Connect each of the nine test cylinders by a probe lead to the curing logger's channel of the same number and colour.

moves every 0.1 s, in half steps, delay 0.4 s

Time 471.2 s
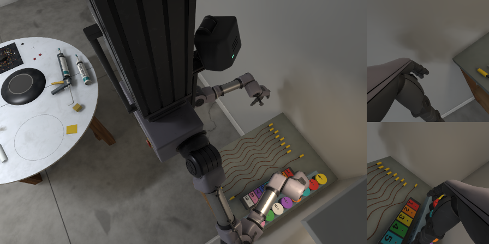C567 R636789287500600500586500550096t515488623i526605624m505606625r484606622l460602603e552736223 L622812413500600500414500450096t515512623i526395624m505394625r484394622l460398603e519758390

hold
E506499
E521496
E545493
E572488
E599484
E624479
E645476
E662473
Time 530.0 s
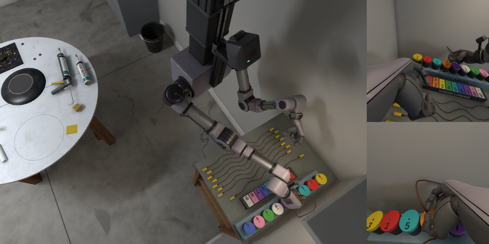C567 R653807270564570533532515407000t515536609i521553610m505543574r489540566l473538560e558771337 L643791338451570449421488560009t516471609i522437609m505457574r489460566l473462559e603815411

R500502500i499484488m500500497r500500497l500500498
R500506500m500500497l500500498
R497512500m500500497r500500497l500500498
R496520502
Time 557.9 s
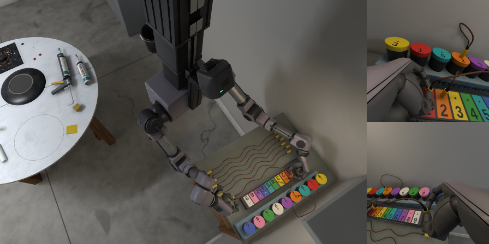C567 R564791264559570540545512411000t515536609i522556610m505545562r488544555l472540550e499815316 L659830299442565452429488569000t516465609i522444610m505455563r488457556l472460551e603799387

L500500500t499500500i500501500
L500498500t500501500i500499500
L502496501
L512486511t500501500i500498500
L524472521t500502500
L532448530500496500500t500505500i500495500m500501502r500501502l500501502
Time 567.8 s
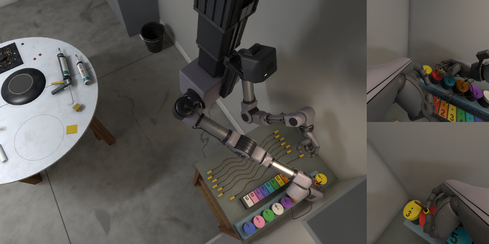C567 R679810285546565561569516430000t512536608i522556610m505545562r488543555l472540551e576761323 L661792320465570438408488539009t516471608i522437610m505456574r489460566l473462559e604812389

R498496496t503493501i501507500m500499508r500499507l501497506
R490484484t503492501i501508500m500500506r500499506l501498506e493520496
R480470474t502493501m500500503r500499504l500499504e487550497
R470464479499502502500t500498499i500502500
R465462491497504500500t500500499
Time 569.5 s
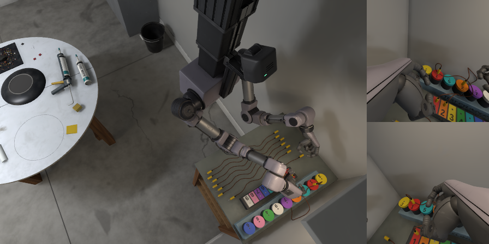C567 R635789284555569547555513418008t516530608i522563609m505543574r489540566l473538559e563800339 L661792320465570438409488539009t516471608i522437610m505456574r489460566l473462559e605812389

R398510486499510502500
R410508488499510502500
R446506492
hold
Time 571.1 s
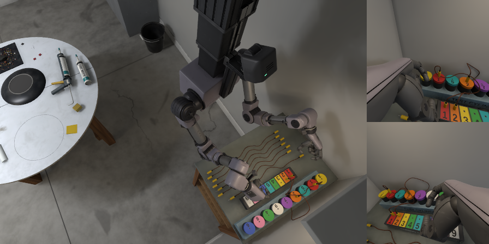C567 R603792280559570540545512412008t516530608i522563609m505543574r489540566l473538559e538816332 L666793318477583449418511556033t516487612i524420614m505456574r489460566l473462559e607811389

L515510486505518473500t500501501
L515514486505518473500
L513518485505518473500
L513522482506518471500
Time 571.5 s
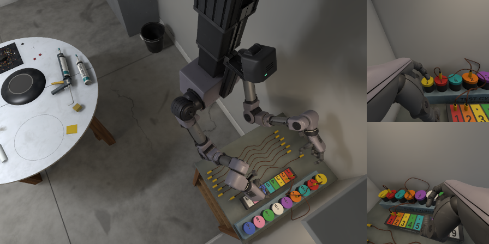C567 R603792280559570540545512412008t516530608i522563609m505543574r489540566l473538559e538816332 L669794317487588455428523566044t515494621i524413623m505456574r489460566l473462559e608811388

L514528478506518471500
L514532475507518474500
L514540472507518474500
L513546469505516473500
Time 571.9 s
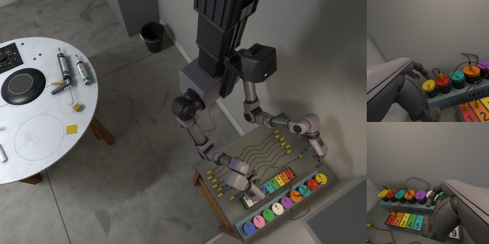C567 R603792280559570540545512412008t516530608i522563609m505543574r489540566l473538559e538816332 L673799313502592461446534577045t515494622i524412623m505456574r489460566l473462559e608811389

L512550468503510484500
L509548471501504493500
L507528482
hold
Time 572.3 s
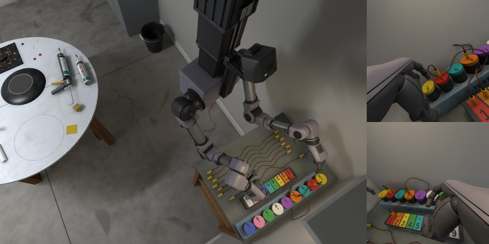C567 R603792280559570540545512412008t516530608i522563609m505543574r489540566l473538559e538816332 L676806308513592464461539584045t515495622i524412623m505456574r489460566l473462559e608811389

hold
hold
hold
L504502490
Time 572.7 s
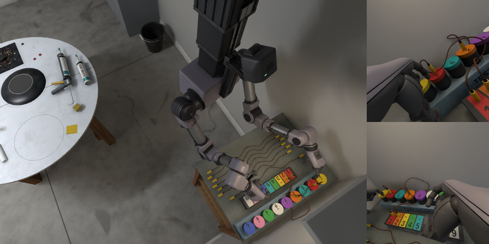C567 R603792280559570540545512412008t516530608i522563609m505543574r489540566l473538559e538816332 L678813304516592464464539585045t515495622i524412623m505456574r489460566l473462559e607811389

L508502478502498501500
L511502475
L513502476
L511502481
L509500481
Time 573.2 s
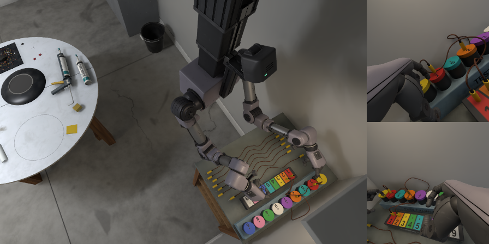C567 R603792280559570540545512412008t516530608i522563609m505543574r489540566l473538559e538816332 L678813302516592464464539585045t515495622i524413623m505456574r489460566l473462559e608810388

L506498481
L503500481
L499502483
L496500483
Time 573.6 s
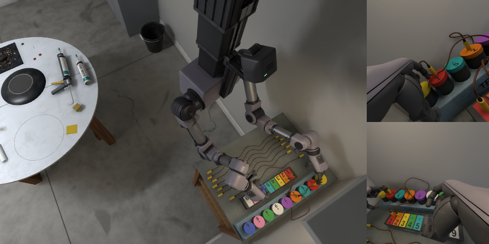C567 R603792280559570540545512412008t516530608i522563609m505543574r489540566l473538559e538816332 L681814298515592465463539585045t515495622i524413623m505456574r489460566l473462559e611807385

L495500485
L494500489
Li500500499
L498500499
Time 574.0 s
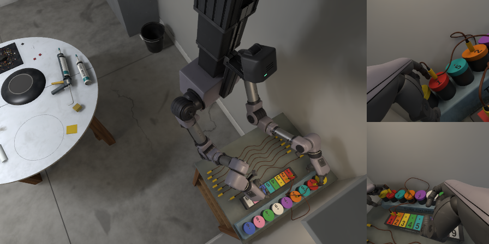C567 R603792280559570540545512412008t516530608i522563609m505543574r489540566l473538559e538816332 L681813294515592465463539585045t515495622i524413623m505456574r489460566l473462559e611805383

hold
hold
L507500504t500497495i500503495
L516500509t500493491i499506491
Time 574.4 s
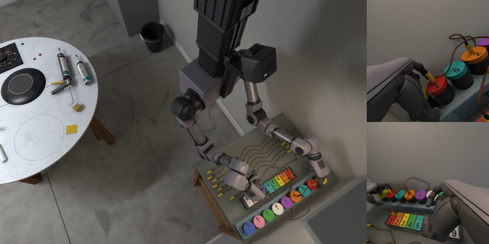C567 R603792280559570540545512412008t516530608i522563609m505543574r489540566l473538559e538816332 L680813292515592464463539584045t515495622i524413623m505456574r489460566l473462559e610805382

L518498519t500490487i499509488
L513496525t500489491i499509492
L504494532t500489495i499510496
L495494533499500502500t500489499i499510499
L494490522498492509500t500490499
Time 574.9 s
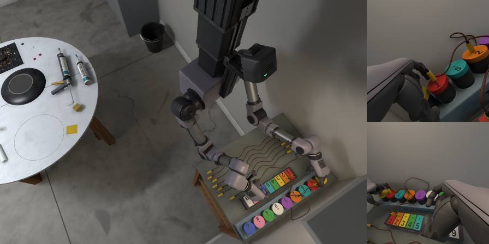C567 R603792280559570540545512412008t516530608i522563609m505543574r489540566l473538559e538816332 L682814293515592464463539584037t515490616i524419616m505456574r489460566l473462559e612805383

L498492509496484517500t500492500i499506500
L500488503492480525500t500500499i500502499
L500490503491478526500t501500499i500506497m500500498r500500498l500500499
L502488504491476526500t500505500i500502500m500501500r500500501l500500501
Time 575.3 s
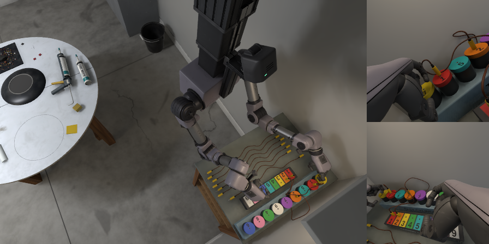C567 R603792280559570540545512412008t516530608i522563609m505543574r489540566l473538559e538816332 L683812300514592464460539583016t515475609i523432610m505456574r489460566l473462559e612808387

L499488502491474526500t500500501r500500501
L500488500489474528500t500499500i500499501m500500501r500500501l500500501
L501488498489476528500t501493498i500505497m500500499r500500498l500500499
L501488498491476526500t500499500i500501500m500499500r500500499l500500499
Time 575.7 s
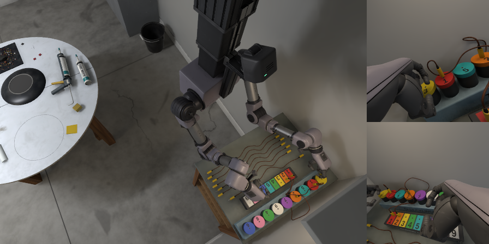C567 R603792280559570540545512412008t516530608i522563609m505543574r489540566l473538559e538816332 L682810300505592460444535575011t516473608i522437608m505456573r489460565l473462559e612808386

L501488496492476528500t500499500i500501500
L500490494492476528500t499500501i500497502m500500501r500500501l500500501
L502488494491476526500
L502490494491476526500
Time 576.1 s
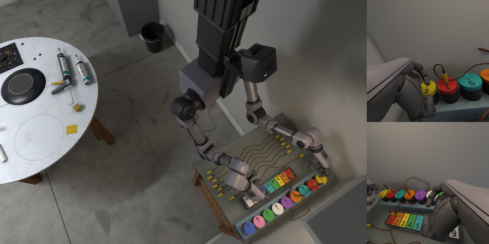C567 R603792280559570540545512412008t516530608i522563609m505543574r489540566l473538559e538816332 L682807300495588453425527560008t516471607i522439608m505457574r489460565l473462559e611807385

L501490493491476526500
L499490492491476526500
L499488492491476526500
L501490490491476526500
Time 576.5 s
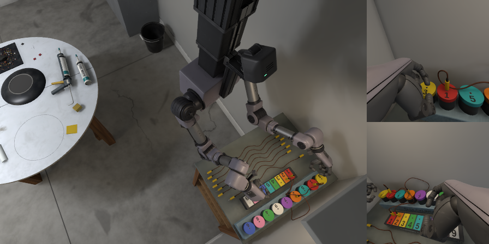C567 R603792280559570540545512412008t516530608i522563609m505543574r489540566l473538559e538816332 L682805299487583446411515544008t515470608i522437610m505457575r489460566l473462560e612805383

L501492487492478525500
L497500482494484519500
L494504479496490510500
L495504485499494504500
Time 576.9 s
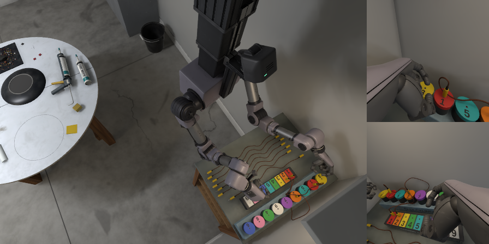C567 R603792280559570540545512412008t516530608i522563609m505543574r489540566l473538559e538816332 L682802297481575437404499527008t515470608i522437610m505457575r489460566l473462560e612803381

hold
hold
hold
hold
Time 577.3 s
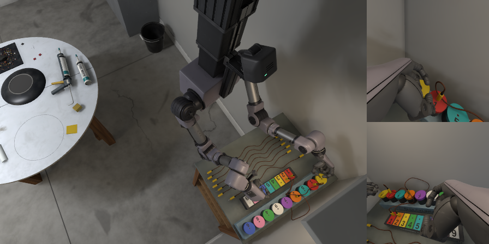C567 R603792280559570540545512412008t516530608i522563609m505543574r489540566l473538559e538816332 L681802293480570432402488517008t515470608i522437610m505457575r489460566l473462560e611801379

L498508490500502503500t500498500i500502500
L496518480500502506500t501497499i500502499m500500499l500500499
L494520476t500499500i500501500
L493518475500500503500
L491512477
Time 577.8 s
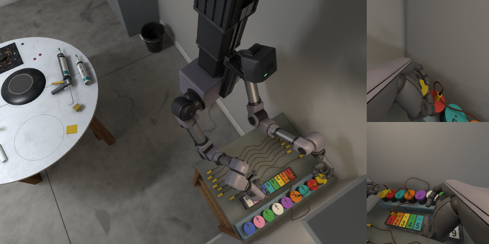C567 R603792280559570540545512412008t516530608i522563609m505543574r489540566l473538559e538816332 L681802292480570432402488516008t515470608i522437610m505457575r489460566l473462560e611801379

L493508481499500502500m500500501
L495504485
L498504487
hold
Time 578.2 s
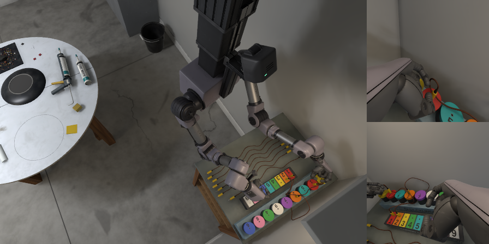C567 R603792280559570540545512412008t516530608i522563609m505543574r489540566l473538559e538816332 L679806287477570432403484517006t515468608i522438610m505457574r489460566l473462559e611799377

hold
hold
hold
hold
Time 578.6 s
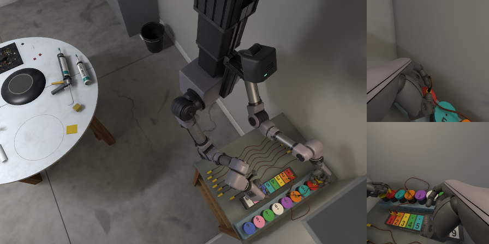C567 R603792280559570540545512412008t516530608i522563609m505543574r489540566l473538559e538816332 L678807284477569432403484517006t515469608i522438610m505457575r489460566l473462559e611798376

Lt500497500i500504500
Lt500495500i499505500
hold
Lt500496500i499505500
Lt500502500i499505500
Li499505500
Li499506499
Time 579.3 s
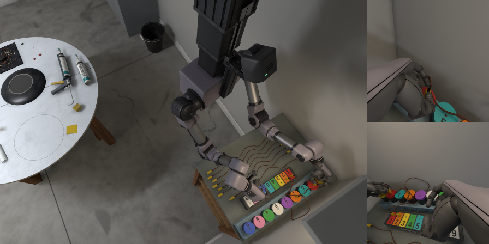C567 R603792280559570540545512412008t516530608i522563609m505543574r489540566l473538559e538816332 L678807284477569432403484517001t515466608i522442610m505457575r489460566l473462559e611798376

Li499505499
Li499505499
Lt501493498i500505497m500500499r500500499
Lt502487495i499509493m500500497r500500497l500500498
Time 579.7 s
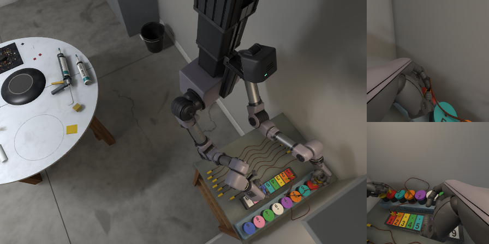C567 R603792280559570540545512412008t516530608i522563609m505543574r489540566l473538559e538816332 L679807284477569432403484517000t515467609i521447610m505457575r489460566l473462559e611798376

Lt503481491i499514489
Lt502484493i499512491m500500497r500500497l500500497
Lt503483492i499514490m500500497r500500497
L499506502t504482491i499515489m500500497l500500498
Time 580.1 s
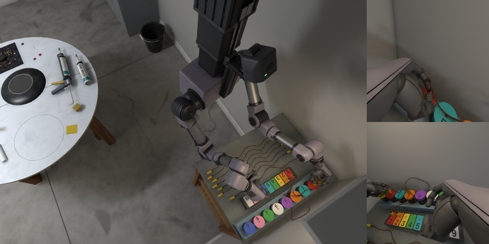C567 R603792280559570540545512412008t516530608i522563609m505543574r489540566l473538559e538816332 L679807284477569432403484517000t515468609i521450610m505457574r489460565l473462559e611798376

L499512504t504481491i499516488m500500497r500500497l500500498
L499518504m500500497r500499497l500500498
L498524506t505480490m500500497l500499498
R499500502 L496530507
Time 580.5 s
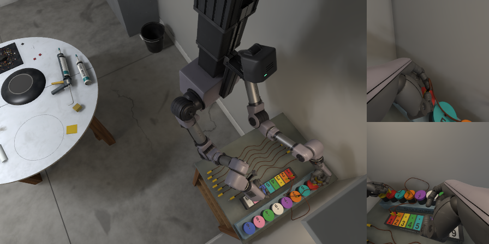C567 R603792280559570540545512412008t516530608i522563609m505543574r489540566l473538559e538816332 L678807284477569432403484517000t514466609i521450610m505456570r489460561l473462556e611798376

L496540507m500500497r500499498l500499498
L495546509
L492548509
L492548509m500499498r500499499l500499499
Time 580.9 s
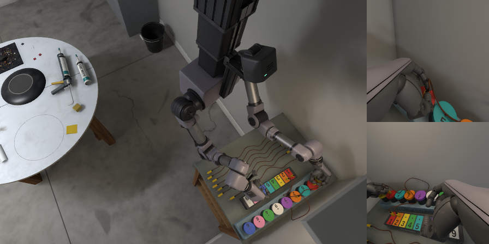C567 R603791280559570540545512412008t516530608i522563609m505543574r489540566l473538559e538815332 L678807284477569431403485517000t513466609i521452608m505456566r488459558l473462554e610799376

L492548509
L493546508
L495540506
L496530505
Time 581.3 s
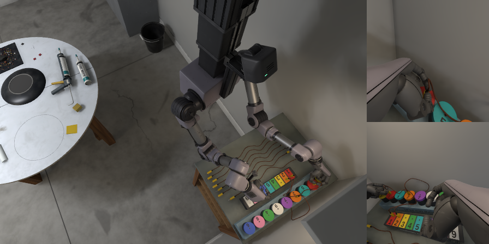C567 R603791279559570540545512412008t516530608i522563609m505543574r489540566l473538559e538816332 L678808284477568430403485517000t513467608i521452607m505456564r488458556l473461552e609800377

L499518502
L500512503
L500512503
hold
hold
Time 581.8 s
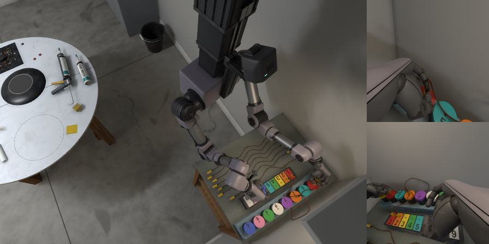C567 R603791280559570540545512412008t516530608i522563609m505543574r489540566l473538559e538816332 L678808284477569431403485517000t513467608i521452607m505455563r488457556l472460551e610799376

L499506502i499513491
L496500502t504485493i500507495m500500503r500501502l500500501
L494498500t503496497i501495499m500501506r500501505l500501504
L495496503t502504500i501487501m500501511r500502509
L500488516t502506500i501486501r500502508l501502506
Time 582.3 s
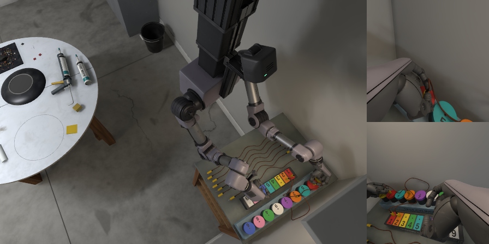C567 R603791280559570540545512412008t516530608i522563609m505543574r489540566l473538559e538816332 L678807284477569432403484517000t513466609i521452608m505455563r488457556l472460551e610798376

L506478529t501507500i501488501r500501505l500501505
L513458540t500503500i500495501l500501504
L513440543i500500501r500500501
L511430539i500502500
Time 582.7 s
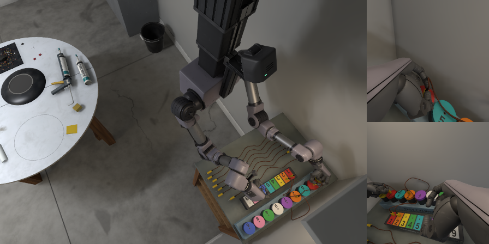C567 R603791280559570540545512412008t516530608i522563609m505543574r489540566l473538559e538815332 L677806285477569432403484517003t515467608i522440609m505457572r489459564l473461556e610799376

L509436529
L505460515
hold
hold
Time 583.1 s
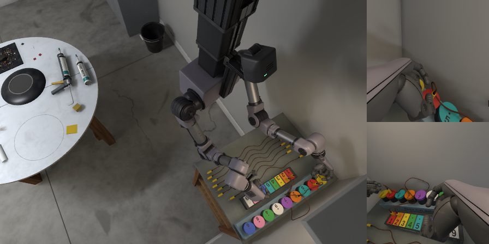C567 R603791280559570540545512412008t516530608i522563609m505543574r489540566l473538559e538815332 L679797293477569432403484517009t515470608i522436610m505456574r489460566l473462559e612799377

hold
hold
hold
L502500501
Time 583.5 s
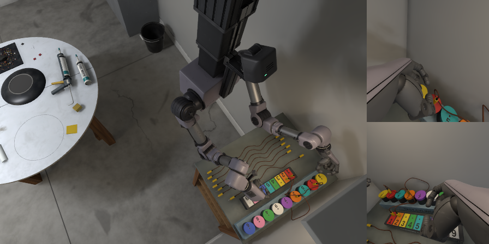C567 R603791280559570540545512412008t516530608i522563609m505543574r489540566l473538559e538816332 L680790295477569432403484517009t515470608i522437610m505456574r489460566l473462560e614798377

hold
hold
hold
L498516493
L499532486t501496498i500504498r500500499l500500499
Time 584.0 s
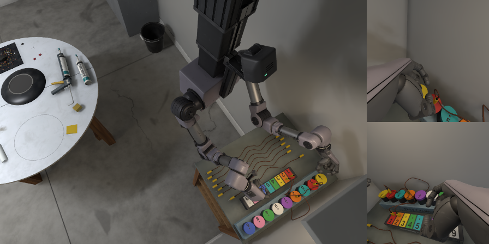C567 R603791280559570540545512412008t516530608i522563609m505543574r489540566l473538559e538815332 L680790296477569432403484517009t515470608i522437610m505456574r489460566l473462560e614798377

L497540482t500499500i500501500r500501500l500501500
L497536482t500498499i500502499r500500499l500500499
L497536482t501493498i500506498m500500498r500500498l500500498
L497536482t500501500i500500501m500500501r500499500l500499500
L497536482t500496499i499504499m500500499r500500499l500500499
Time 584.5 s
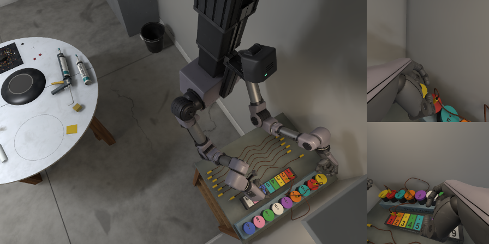C567 R603792280559570540545512412008t516530608i522563609m505543574r489540566l473538559e538816332 L680794294477570432403484517006t516469608i522438609m505456574r489460566l473462559e613798377

L496534480t499504502i500496502m500500501r500500502l500500502
L494526479501498498500i500498501
L494518479m500500501r500500501
L496508480500500500500
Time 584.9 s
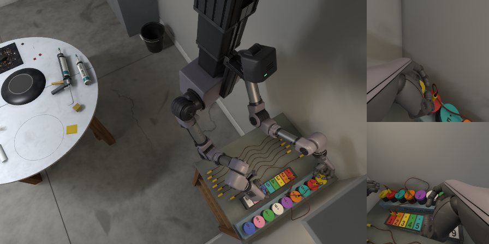C567 R603792280559570540545512412008t516530608i522563609m505543574r489540566l473538559e538816332 L680803289477569432403484517002t516466607i522441609m505456574r489460565l473462558e612799377

L498506487
L498502493
hold
hold
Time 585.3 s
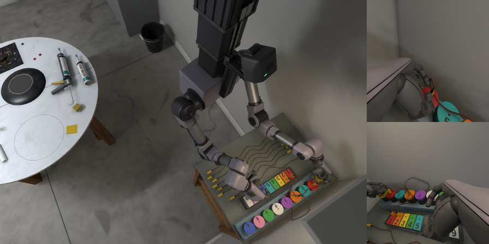C567 R603791280559570540545512412008t516530608i522563609m505543574r489540566l473538559e538816332 L679807285477570432403485517005t515468608i522439610m505456574r489460566l473462560e611798376

hold
hold
Lt500497500i500502500
Lt500493500i499505500
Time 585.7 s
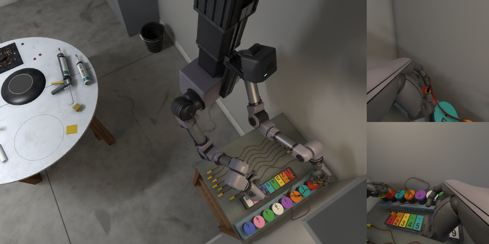C567 R603792280559570540545512412008t516530608i522563609m505543574r489540566l473538559e538816332 L678807284477570432403484517006t515468609i522439610m505456574r489460566l473462560e611798376

L500498500
Li499505500
Lt500502500i500501500
Lt501496497i499505497m500500499r500500499l500500499
Lt502490494i499511494m500500497r500500497l500500497
Lt503485492i499514491
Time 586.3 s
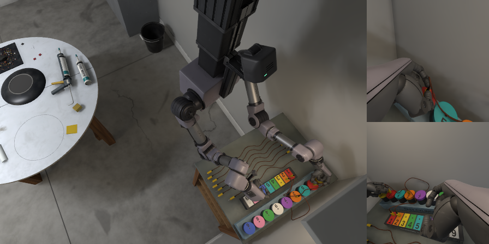C567 R603792280559570540545512412008t516530608i522563609m505543574r489540566l473538559e538816332 L678807284477570432403484517000t515463609i522443610m505456574r489460566l473462560e611798376

Lt502490495i499509495m500500497r500500497
Lt502492496i500507496m500500497r500500497l500500498
Lm500500497l500500498
Lm500500497r500500497l500500498
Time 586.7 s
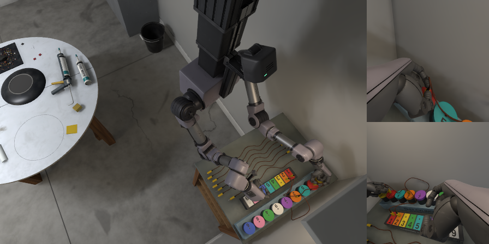C567 R603792280559570540545512412008t516530608i522563609m505543574r489540566l473538559e538816332 L678807284477570432403484517000t515464608i522445609m505456572r489460564l473462557e611798376

Lm500500497r500499497l500500498
hold
Lm500500497r500499497l500499498
hold
L500508500m500500497r500499498l500499498
L499514502
L497522503t502491496i500508496m500499498r500499499l500499499
